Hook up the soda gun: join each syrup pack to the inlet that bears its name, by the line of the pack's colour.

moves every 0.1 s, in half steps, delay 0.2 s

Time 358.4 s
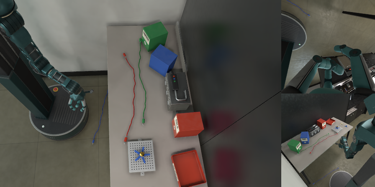C565 R421869392494590456488456411040t500530606i524514653m476514653e368811439

hold
R500504500
R500512500e500512500
R500520500e500522500
R500526500e500530500
R500532500e500534500
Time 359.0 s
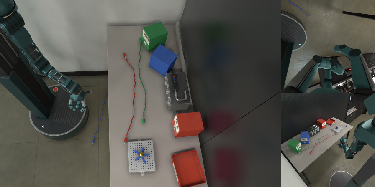C565 R421871392494590456488456411040t500530606i524514653m476514653e368812439

R500538500e500540500
R500544500e500542500
R500550500e500542500
R500552500e500542500
R500548500e500542500
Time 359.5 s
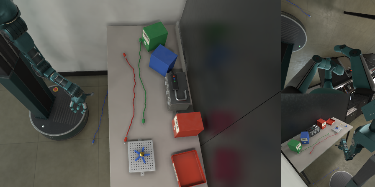C565 R421881392494590456488456411041t500530606i524514653m476514653e368822439

R500542500e500542500
R500540500e500542500
R500540500e500542500
R500542500e500542500
R500540500e500542500
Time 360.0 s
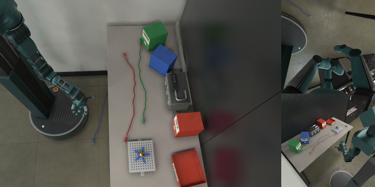C565 R421893391494590456488456411041t500530606i524514653m476514653e368833439

R500542500e500542500
R500540500e500542500
R500544500e500542500
R500542500e500542500
R500540500e500542500
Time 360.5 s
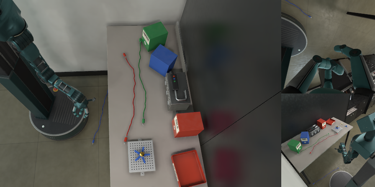C565 R421904391494590456488456411041t500530606i524514653m476514653e368844439

R500540500e500542500
R500540500e500542500
R500544500e500542500
R500542500e500542500
R500542502e500542500
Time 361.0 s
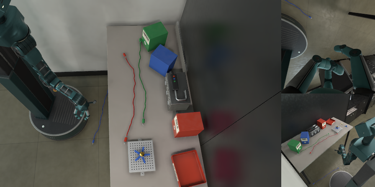C565 R421915391494590456488456411041t500530606i524514653m476514653e368855439

R500540502e500542500
R500542500e500542500
R500542500e500542500
R500540500e500542500
R500542500e500542500
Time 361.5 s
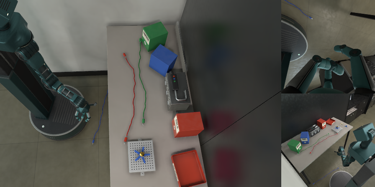C565 R421927392494590456488456411041t500530606i524514653m476514653e368866439

R500540500e500542500
R500542500e500542500
R500542500e500542500
R500542500e500542500
R500544500e500542500
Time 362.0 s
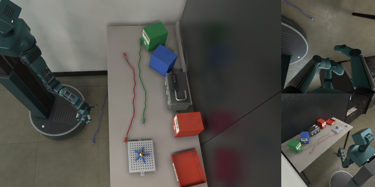C565 R421938392494590456488456411041t500530606i524514653m476514653e368877439

R500542500e500542500
R500540500e500542500
R500538500e500542500
R500542500e500542500
R500542500e500542500
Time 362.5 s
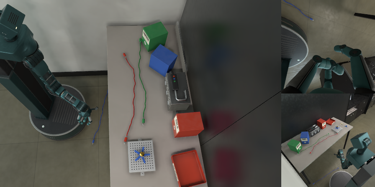C565 R421949392494590456488456411040t500530606i524514653m476514653e368889439

R500542500e500542500
R500538500e500542500
R500532500e500542500
R500526500e500536500
R500518500e500524500
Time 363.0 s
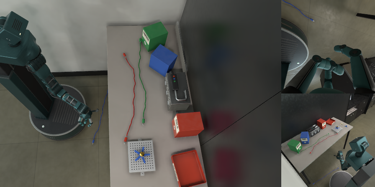C565 R421959392494590456488456411041t500530606i524514653m476514653e368900439

R500512500e500512500
hold
hold
hold
R500502500
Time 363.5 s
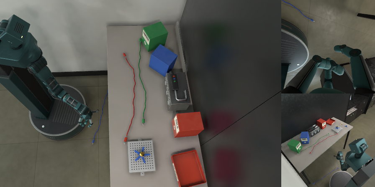C565 R421963392494590456488456411041t500530606i524514653m476514653e368905439

R500508500e500508500
R500516500e500516500
R500522500e500524500
R500528500e500528500
R500534500e500534500
R500540500e500540500
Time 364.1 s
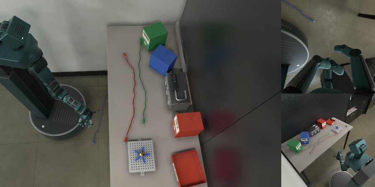C565 R421966392494590456488456411041t500530606i524514653m476514653e368908439

R500548500e500544500
R500552500e500544500
R500552500e500542500
R500546500e500542500
R500540500e500542500
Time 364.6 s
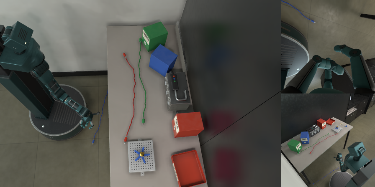C565 R421977392494590456488456411040t500530606i524514653m476514653e368919439

R500540500e500542500
R500542500e500542500
R500544500e500542500
R500542500e500542500
R500542500e500542500
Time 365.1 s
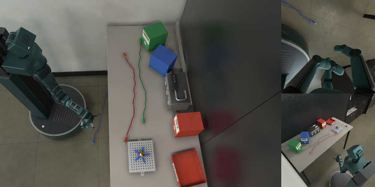C565 R421989392494590456488456411041t500530606i524514653m476514653e368930439

R500540500e500542500
R500540500e500542500
R500542500e500542500
R500544500e500542500
R500542500e500542500
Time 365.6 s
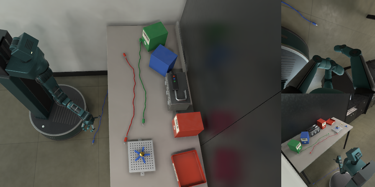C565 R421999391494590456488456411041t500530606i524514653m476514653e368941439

R500540500e500542500
R500540500e500542500
R500544500e500542500
R500544500e500542500
R500540500e500542500
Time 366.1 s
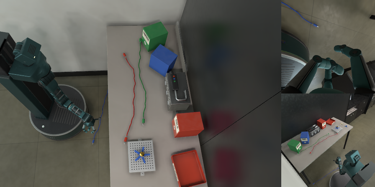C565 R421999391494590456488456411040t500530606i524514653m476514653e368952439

R500542500e500542500
R500542500e500542500
R500540500e500542500
R500540500e500542500
R500544502e500542500
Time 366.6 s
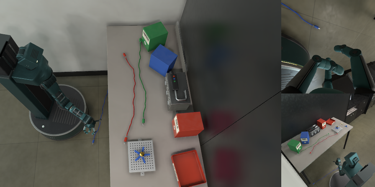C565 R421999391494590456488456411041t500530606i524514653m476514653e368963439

R500542500e500542500
R500540500e500542500
R500540500e500542500
R500542500e500542500
R500544500e500542500
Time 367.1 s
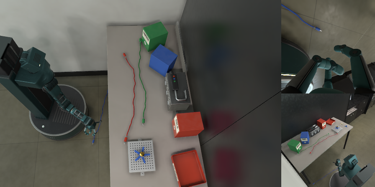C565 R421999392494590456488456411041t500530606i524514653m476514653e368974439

R500544500e500542500
R500540500e500542500
R500540500e500542500
R500542500e500542500
R500542500e500542500
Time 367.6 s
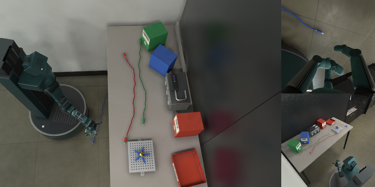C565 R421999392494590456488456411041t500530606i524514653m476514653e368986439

R500536500e500542500
R500530500e500542500
R500522500e500532500
R500516500e500520500
hold
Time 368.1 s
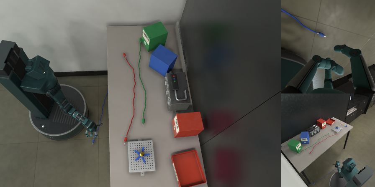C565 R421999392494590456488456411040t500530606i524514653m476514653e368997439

hold
R500502500
hold
hold
hold
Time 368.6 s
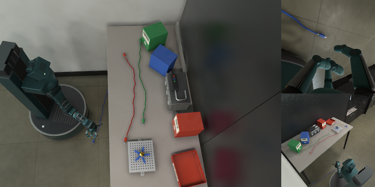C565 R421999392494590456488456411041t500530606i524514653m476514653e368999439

R500510500
R500522500
R502540500498502500500
R502556498496502502500
R502572498496502502500
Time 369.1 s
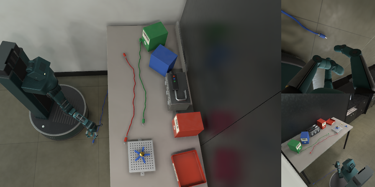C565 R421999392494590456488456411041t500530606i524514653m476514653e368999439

R500582498494502500500
R500576500
R500562500496500498500
R500542500
R498526500498500498500
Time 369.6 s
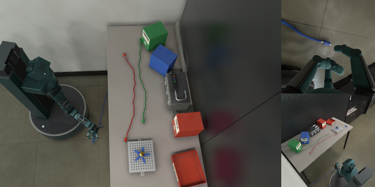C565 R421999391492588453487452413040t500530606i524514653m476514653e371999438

hold
hold
R500500500
hold
hold
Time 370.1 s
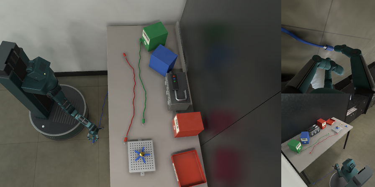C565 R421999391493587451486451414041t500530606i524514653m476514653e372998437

hold
R500506498
R500514496498500500500
R500522494
R500526494498500500500
R498528496
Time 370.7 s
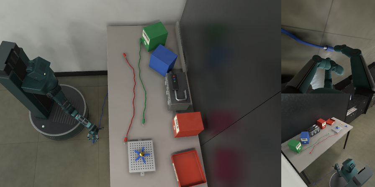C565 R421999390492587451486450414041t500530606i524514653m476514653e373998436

R500524500
R500516500
R500510500
hold
hold
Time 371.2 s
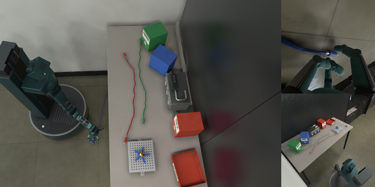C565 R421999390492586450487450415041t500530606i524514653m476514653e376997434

hold
Ri491495500m509495500
Ri485491495m515491495
Ri482490491m518490491
Ri483490490m517490490
Ri483490490m517490490
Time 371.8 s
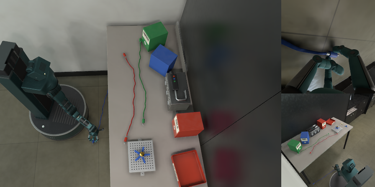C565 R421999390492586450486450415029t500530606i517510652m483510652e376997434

Ri483490489m517490489
hold
hold
hold
R500498500502500500500
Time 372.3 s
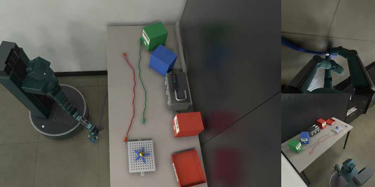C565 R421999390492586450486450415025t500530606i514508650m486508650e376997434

R500494500504498500500
R500482500504498500500
R500470498
R502454496498498500500
R503440492492496501500
R507428485482492501500
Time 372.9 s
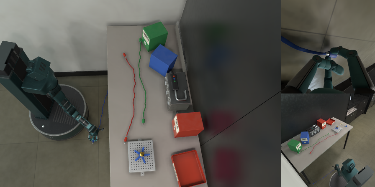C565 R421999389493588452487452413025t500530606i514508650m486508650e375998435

R510426477474488502500
R512428471470482502500
R513432467470480502500
R515436463470478500500
R517438459470478498500
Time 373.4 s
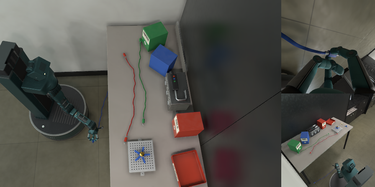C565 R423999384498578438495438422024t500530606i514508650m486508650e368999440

R515440459470476498500
R515440459470476496500
R515438461469476494500
R515436461469476494500
R515430461469478492500
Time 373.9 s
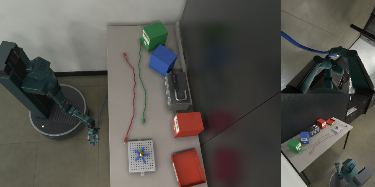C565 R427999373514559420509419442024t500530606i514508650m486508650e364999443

R513428463471478490500
R513426465471478488500
R513422465471478488500
R513420465471478488500
R513418465473478486500
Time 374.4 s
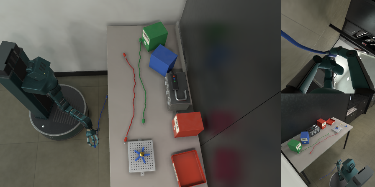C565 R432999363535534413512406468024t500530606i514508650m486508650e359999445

R511416467473478484500
R513414467472478482500
R514416469474480482500
R512418469477480484500
R510428473479482486500
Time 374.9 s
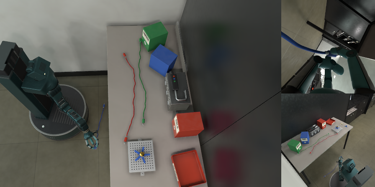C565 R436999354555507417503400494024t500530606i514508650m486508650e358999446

R508442479483486487500
R507460487489490491500
R503474492494494495500
R502488496
hold
